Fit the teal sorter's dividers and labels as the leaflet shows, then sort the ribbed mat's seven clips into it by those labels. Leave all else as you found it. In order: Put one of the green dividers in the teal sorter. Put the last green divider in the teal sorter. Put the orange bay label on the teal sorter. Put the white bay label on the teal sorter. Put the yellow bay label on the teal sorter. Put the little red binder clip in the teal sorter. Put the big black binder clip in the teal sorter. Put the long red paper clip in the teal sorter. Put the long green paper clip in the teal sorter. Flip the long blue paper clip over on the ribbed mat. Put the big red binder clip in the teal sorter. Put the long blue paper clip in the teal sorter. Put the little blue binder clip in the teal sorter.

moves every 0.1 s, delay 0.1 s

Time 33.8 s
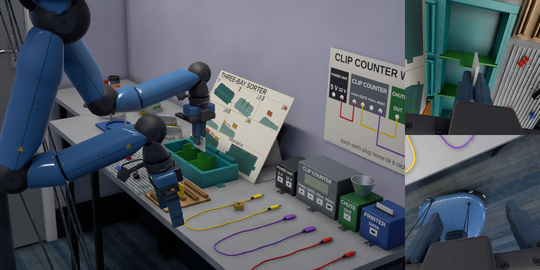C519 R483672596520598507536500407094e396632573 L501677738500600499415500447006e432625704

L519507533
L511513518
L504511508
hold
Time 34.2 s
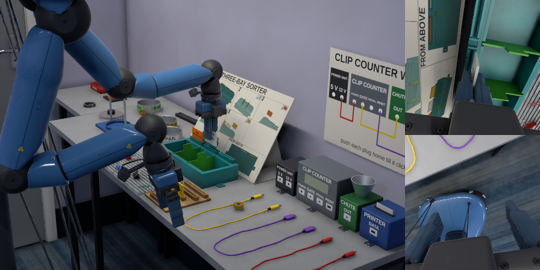C519 R483672597519598507536500407094e396632573 L509680751500600500415500447006e439618711

L500500499500500500500
hold
hold
hold
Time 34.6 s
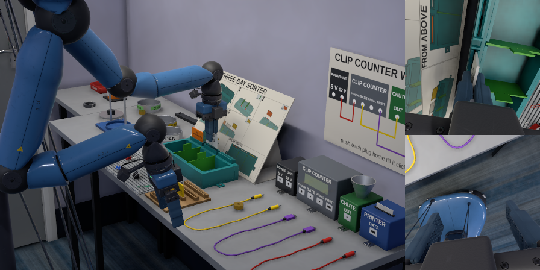C519 R483672596520598507536500407094e396632573 L508681751500600500415500447006e439618711

hold
L500505500
L500511500
L500513501
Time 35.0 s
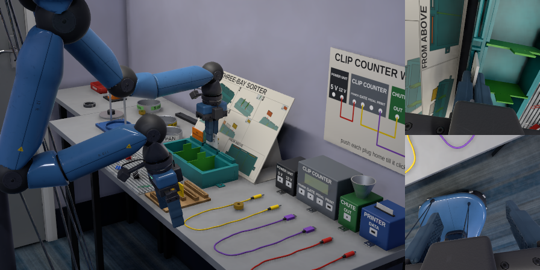C519 R483672596520598507536500407094e396632573 L509683751500600500415500447006e440618711

L500511501
L500507500
hold
hold
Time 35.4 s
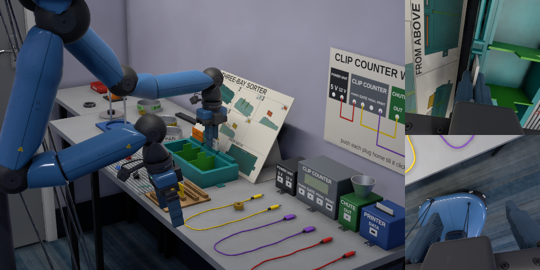C519 R483672596520598507536500407094e396632573 L509686751500600500415500447006e440618711

L500500500
hold
hold
hold
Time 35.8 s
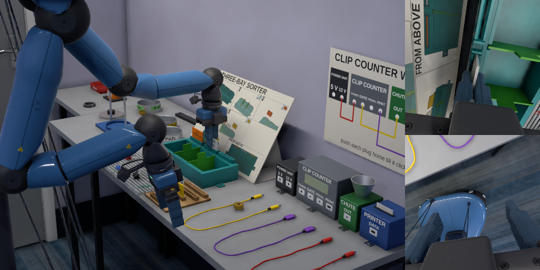C519 R483672596520598507536500407094e396632573 L509686751500600500415500447006e440618711

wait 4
L500500500500500500510
L500500500500500500508
hold
hold
hold
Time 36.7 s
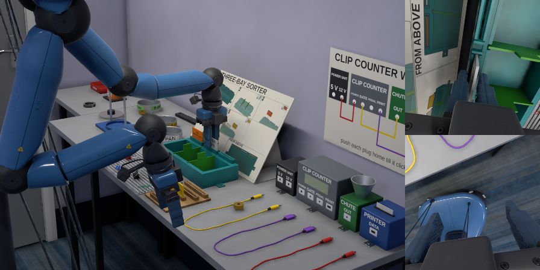C519 R483672596520598507536500407094e396632573 L509686751500600500415500447014e440618711

hold
hold
hold
L500484499
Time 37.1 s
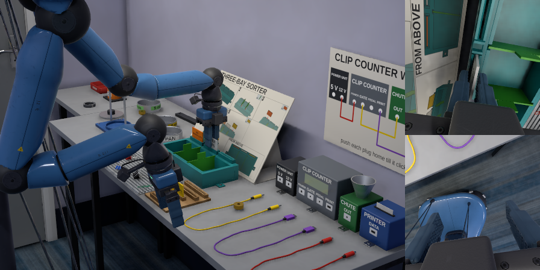C519 R483672596520598507536500407094e396632573 L509686751500600500415500447014e440618711

L500471497
L496474490
L491484480500500500506
L485496464
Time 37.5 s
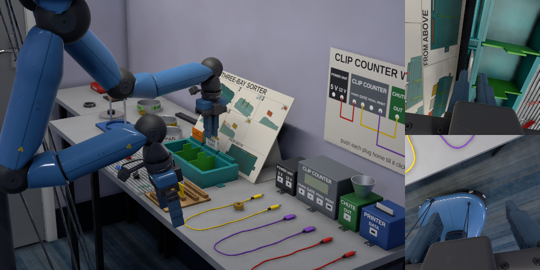C519 R483672597519598507536500407094e396632573 L507675746501600500415501447014e437621708

L479505449
L476508442
L475508441
L475509441
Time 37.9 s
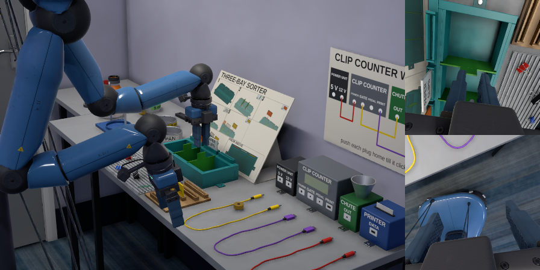C519 R483672596519598507536500407094e396632573 L497678722501600501415501447020e423631694

L475509441
L475509441
L476509442
L479508449
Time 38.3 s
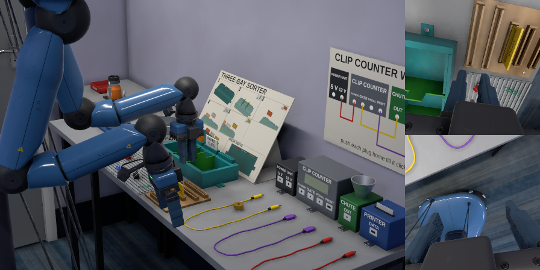C519 R483672596519598507536500407094e396632573 L487681696501600501415501447020e408637685

L483506460
L490504477
hold
hold
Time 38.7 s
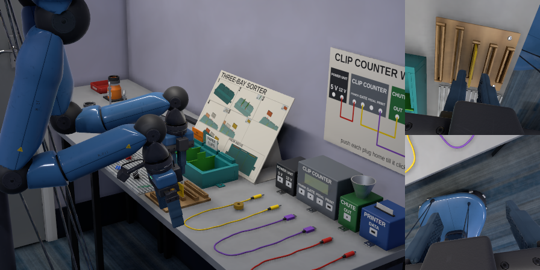C519 R483672596520598507536500407094e396632573 L482683685501600501415501447020e403638682

hold
hold
hold
L499516500
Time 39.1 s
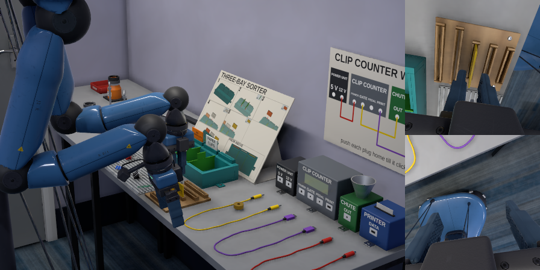C519 R483672596520598507536500407094e396632573 L482683686500600500415500447020e403638682

L500531501
L500532501
L499524500
L499513500500500500500
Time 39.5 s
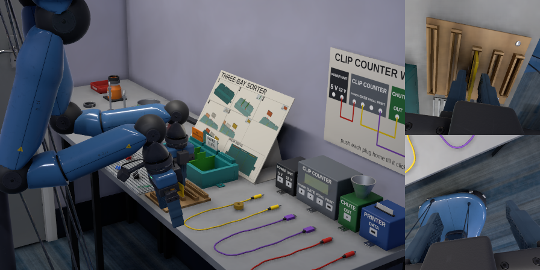C519 R483672596520598507536500407094e396632573 L482696686500600500415500447020e402638682

L500504500
hold
L500499500500500500480
hold
hold
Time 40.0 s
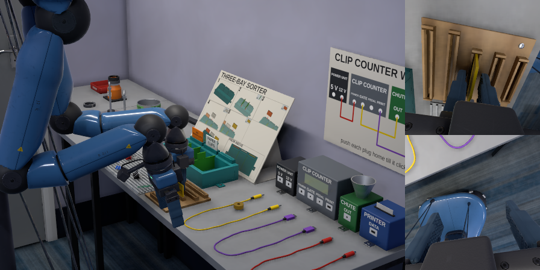C519 R483672596520598507536500407094e396632573 L482697686500600500415500447020e402638683

hold
hold
hold
hold
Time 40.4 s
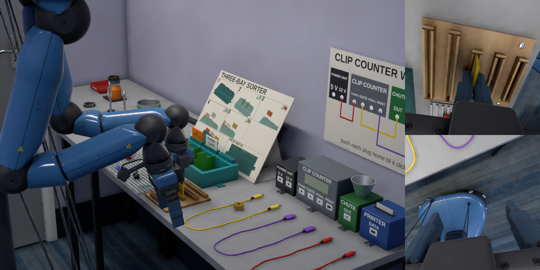C519 R483672596520598507536500407094e396632573 L482697686500600500415500447006e402638683

hold
L500491500
L500482500
L500473500
L500467500
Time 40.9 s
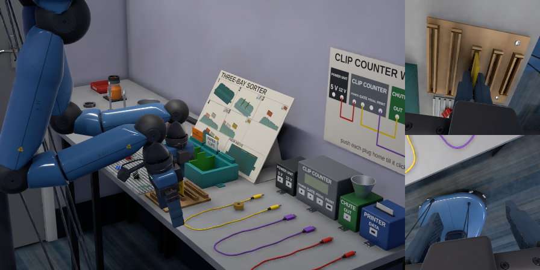C519 R483672596520598507536500407094e396632573 L482690686500600500415500447006e402638683

L503465503
L508468509
L520480523
L531493536
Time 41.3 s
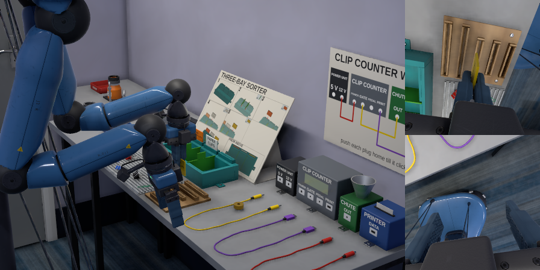C519 R482672596520598507536500407094e396632573 L486677691500600500415500447006e409636684

L538499544
L541500547
L541500548
L541500548
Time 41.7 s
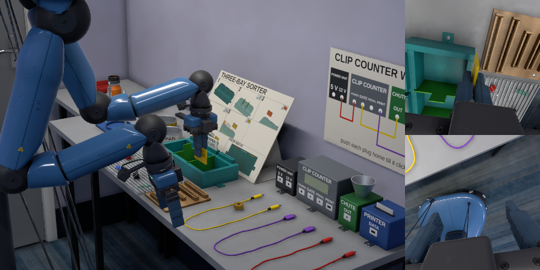C519 R483672597520598507536500407094e396632573 L504677711499600499415499447006e428630692

L540499546
L537500543
L527508531
L516514517
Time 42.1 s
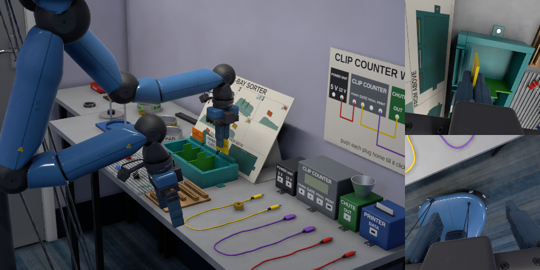C519 R483672597520598507536500407094e396632573 L519678729499600499415499447006e445617702

L506510507
hold
hold
L500500499
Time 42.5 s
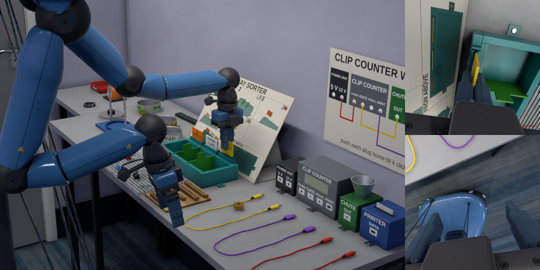C519 R483672596520598507536500407094e396632573 L521681731500600500415500447006e446616703

hold
L500501500
L500506501
L499511501
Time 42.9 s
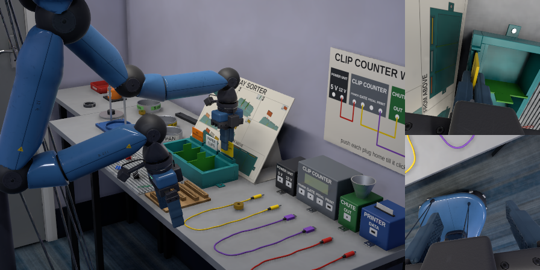C519 R483672596519598507536500407094e396632573 L521682731500600500415500447006e446616703

L499512500
L499511500
L500507500
hold
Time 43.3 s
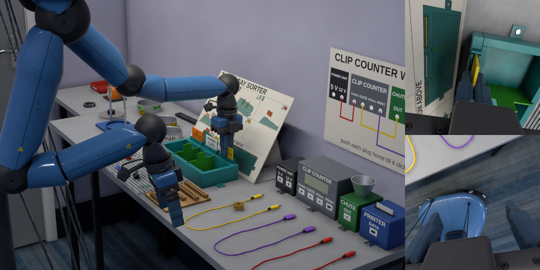C519 R483672596520598507536500407094e396632573 L521686732500600500415500447006e447615704

hold
hold
L500500500
hold
hold
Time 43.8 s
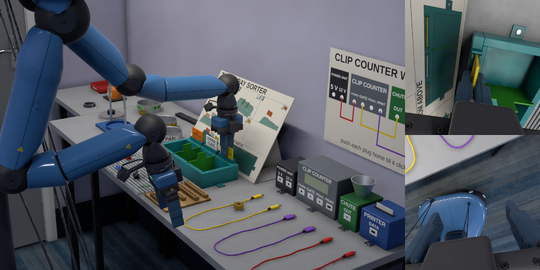C519 R483672596520598507536500407094e396632573 L521686732500600500415500447006e447615704

L500500500
L500500500500500500510
L500500500500500500508
hold
hold
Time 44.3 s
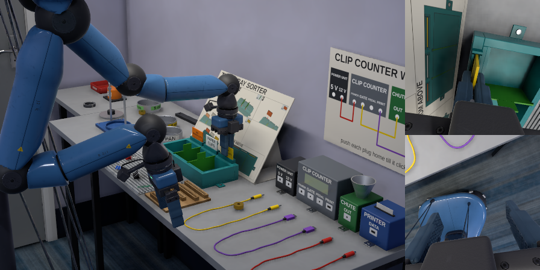C519 R483672596520598507536500407094e396632573 L521686732500600500415500447016e447615704

L500500500
hold
hold
hold
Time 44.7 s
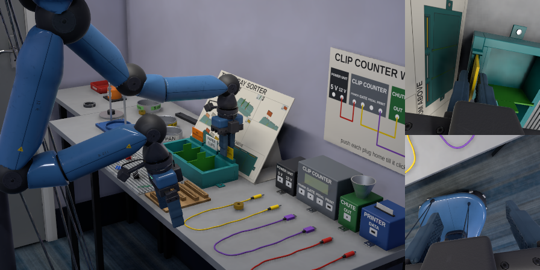C519 R483672596520598507536500407094e396632573 L521686732500600500415500447014e447615704

L500484499
L499470498500499500500
L492474496500493500500
L483485494500486501528
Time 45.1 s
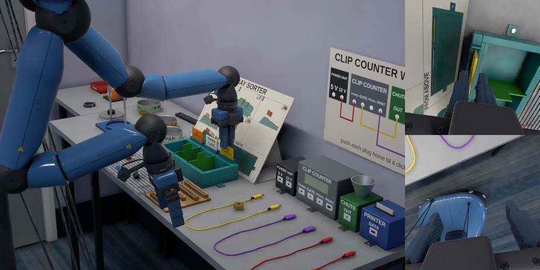C519 R483672596519598507536500407094e396632573 L520677731500600500418500443014e445617702

L467498489500478501500
L454508484500471500500
L446512482499468500500
L444513482499467500500
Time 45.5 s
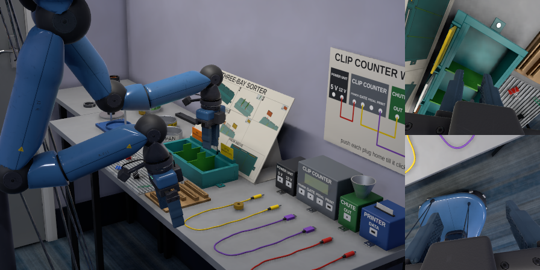C519 R483672596519598507536500407094e396632573 L501679724500600500447500415042e427629696

L445517481500467500500
L447519481500467501500
L455519484500471501500
L466516489500478501500
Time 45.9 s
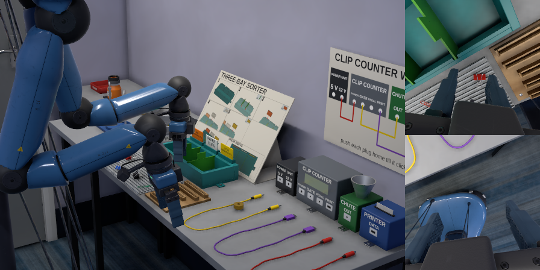C519 R483672596520598507536500407094e396632573 L479686717500600500493500400042e405637688

L481510494500488501500
hold
hold
hold
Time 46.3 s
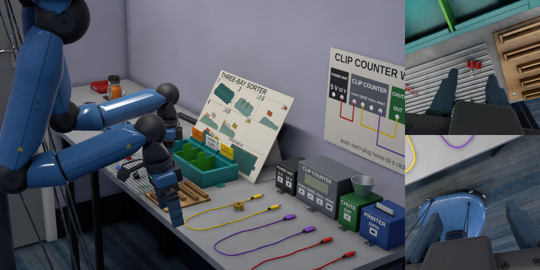C519 R483672596520598507536500407094e396632573 L474689715500600500504500400042e400638686

L500514499500499500500
L500528498500498499500
L500528498499498500500
L500521498
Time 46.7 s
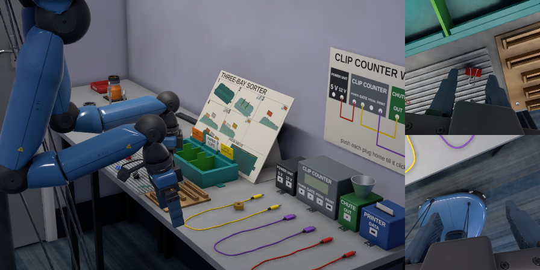C519 R483672596520598507536500407094e396632573 L474698715500600500506500400042e400638686

L500512499
hold
hold
L500499500501500499460
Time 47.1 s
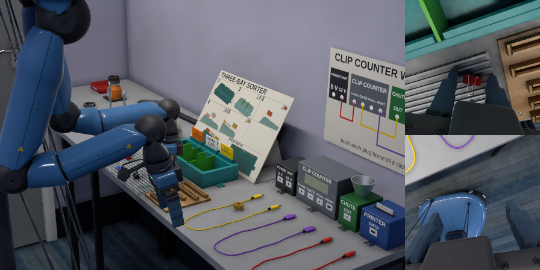C519 R483672596520598507536500407094e396632573 L474701714500600499506499400042e400638686

L500499500500500499460
L500500500500500500460
hold
hold
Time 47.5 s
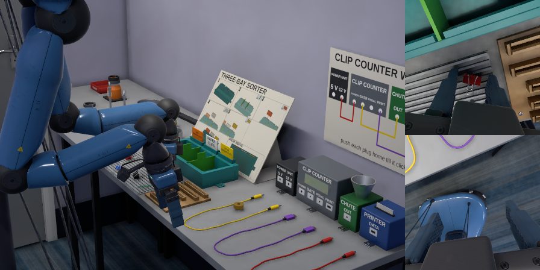C519 R483672596520598507536500407094e396632573 L474701714500600500506500400030e400638686

L500499500500500500470
hold
L500500500
hold
hold
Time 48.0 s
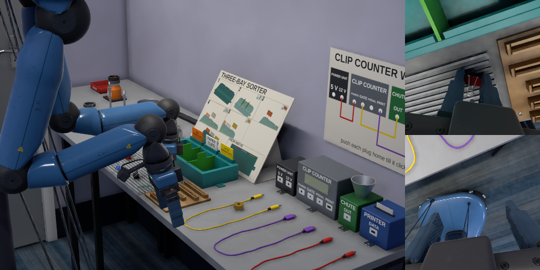C519 R483672596520598507536500407094e396632573 L474701714500600500506500400025e400638686

hold
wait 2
L500486500
L500474500
L499471500
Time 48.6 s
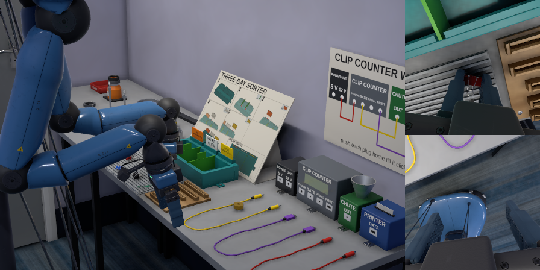C519 R483672596520598507536500407094e396632573 L474697714500600500506500400025e399638686

L499475500
L500485500
hold
hold
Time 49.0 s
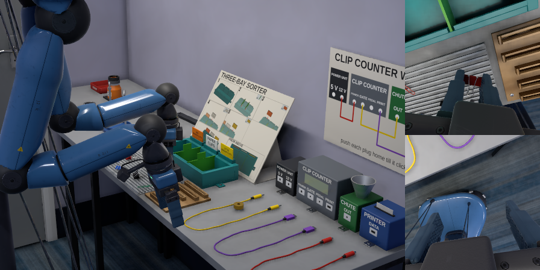C519 R483672596520598507536500407094e396632573 L474688714500600500506500400025e400638686

L500500500
L503498501500498500500
L519491503500490500500
L537485506500481500500
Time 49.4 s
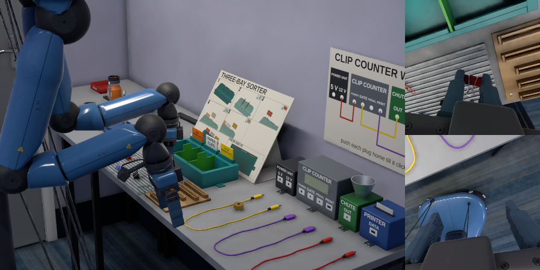C519 R483672596520598507536500407094e396632573 L476688715500600500510500400025e403637687

L550483509500474500500
L555486510500472500500
L544497508500479500500
L528511505500487499500
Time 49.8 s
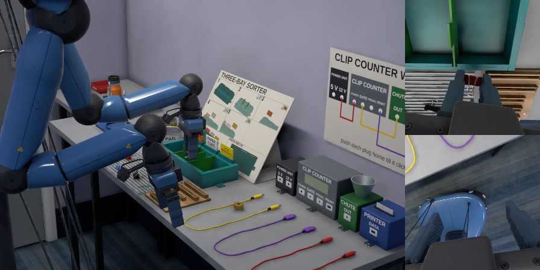C519 R483672596519598507536500407094e396632573 L498681719499600500546500411025e424631693

L512529502500494499500
L502541500
L499538500
L499528500500500499510
